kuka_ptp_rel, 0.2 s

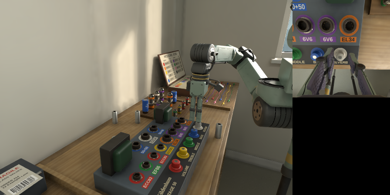R joints 72 110 -57 138 -52 95 -106, 483 32 123, 0 0 -100, 1 -100 0, 34. Torso joints 607. Base. Camera 339 727 432, 45 -83 -32, -88 -47 -1

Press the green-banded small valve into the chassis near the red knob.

PTP_REL {A1 0.95, A2 0.94, A3 1.81, A4 -5.49, A5 1.39, A6 3.68, A7 -3.90}
GRIP(37.2)
